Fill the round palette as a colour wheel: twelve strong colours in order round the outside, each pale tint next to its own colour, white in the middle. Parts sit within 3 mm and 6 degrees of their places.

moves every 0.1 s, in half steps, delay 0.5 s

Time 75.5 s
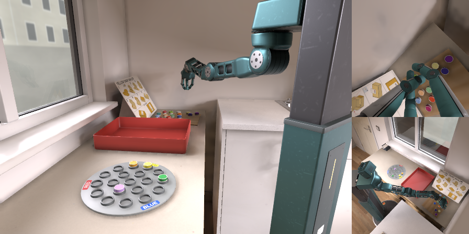C516 R515558633494586551510552415010t500522644i508505646m493504645e546523528

R500502500t500497501
R500512500e500514500
R500528500e500530500
R500542500e500544500
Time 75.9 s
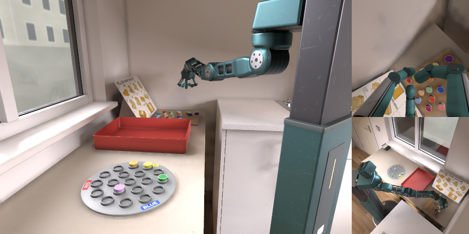C516 R515557633494586551510552415011t500503651i516509615m483510615e546523528

R498550501e500548500
R500560500e500552500
R500558500e502552499
R500550500e500550500
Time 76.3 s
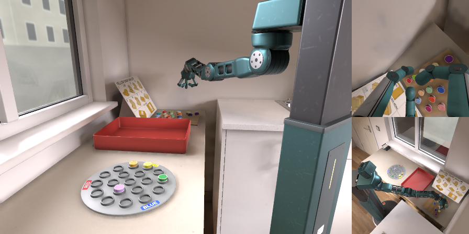C516 R515559633494586551510552415010t500500652i517510612m483510612e546526528

R500546500e500548500
R500546500e500548500
R500546500e500546500
R500544500e500546500
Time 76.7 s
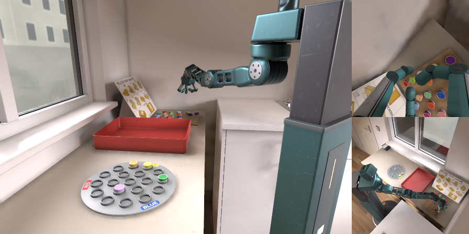C516 R515571633494586551510552415010t500500652i517510612m483510612e546537528

R500544500e500546500
R500542500e500546500
R500536500e500544500
R500520500e500530500
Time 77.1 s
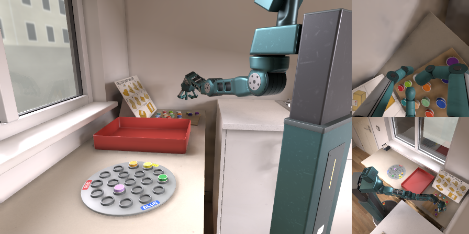C516 R515580633494586551510552415010t500500652i517510612m483510612e546546528

R500508500
hold
hold
hold
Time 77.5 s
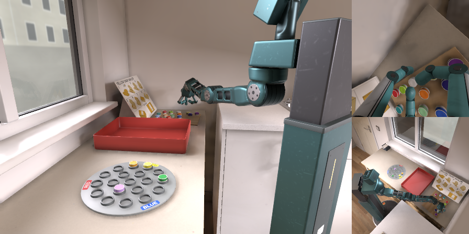C516 R515589633494586551510552415010t500500652i517510612m483510612e546556528

hold
R500504500
R502506499
R502506499
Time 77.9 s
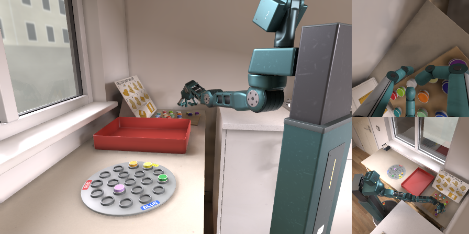C516 R515591634494586551510552415010t500500652i517510612m483510612e546557528

R502508499
R500514500503500500500
R502524499
R500534500503500500500
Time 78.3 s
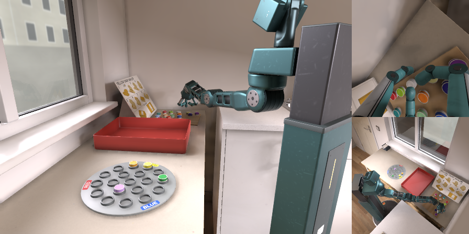C516 R515591634494586551510552415010t500500652i517510612m483510612e546557528

R500540500504500499500
R499538498
R499530498503498500500
R500516500
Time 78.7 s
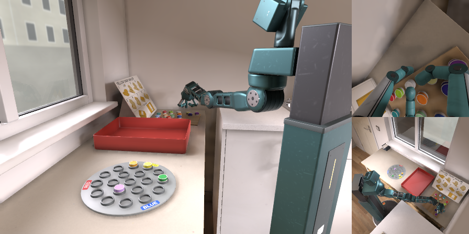C516 R515594633494585552510553416010t500500652i517510612m483510612e546561527

R502512499501500502500
R501504494497500500500
R502502489490500500500
R503502483483500497500
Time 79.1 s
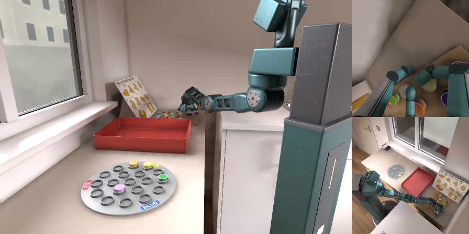C516 R515601633494584554510554417010t500500652i517510612m483510612e546565526

R508500480481500497500
R515500470475500496500
R521498461468502496500t500506497
R525498451463502496500t500507497
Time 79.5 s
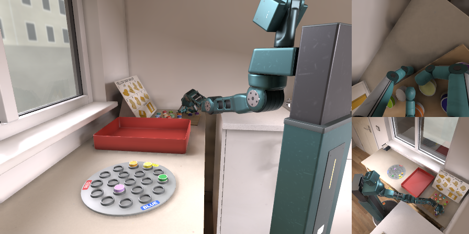C516 R516603632493585553511553416010t500500652i517510612m483510612e547565526

R525500448461502496500t500507497
R525500451465500495500t500508496
R524502457471500496500
R516502467479500498500t500507496
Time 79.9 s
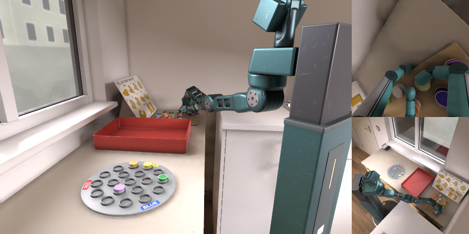C516 R518603628495592540511540409013t500495655i517510612m483510612e547561528

R511502478486502500500
R506500491
R504496499500500500500
R503486505
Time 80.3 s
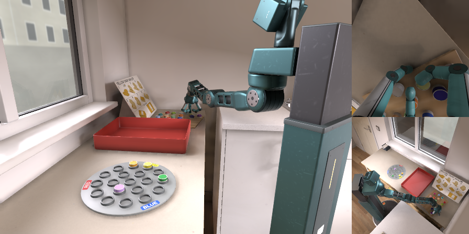C516 R523603617498599516511517402010t500499653i517510612m483510612e549557529

R503474508504502499500t500502499
R503462508t500499501
R502458506t500496502
R502462506503500500500t500496502
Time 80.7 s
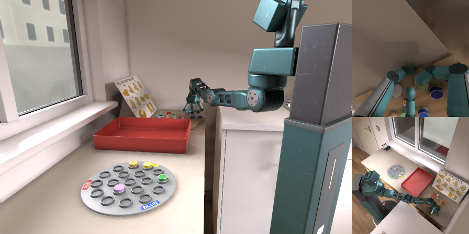C516 R525603614499600508511508401011t500502652i517510612m483510612e550556530

R502472503
R501486502
R500494500
hold
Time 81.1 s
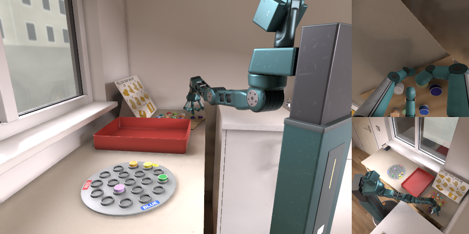C516 R526596615499599510510510401012t500503651i517510612m483510612e550552530

hold
R493500497
R487500495500498500500
R472500491500494500500
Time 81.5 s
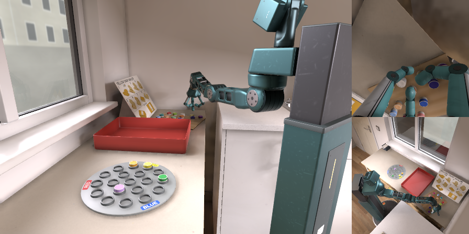C516 R526592616499599511510511401010t500500652i517510612m483510612e550551531

R459502487500492500500
R444500483500490500500
R436500479502490499500
R427500475503488500500
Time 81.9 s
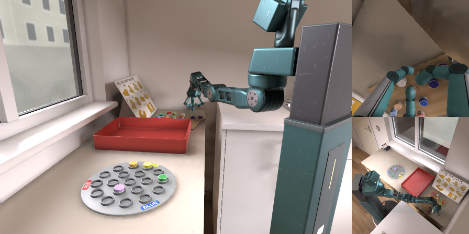C516 R525592615499599511510511401010t500500652i517510612m483510612e549551530

R420500473506486501500
R413500470506484501500
R408500469507484503500
R405500469509484503500
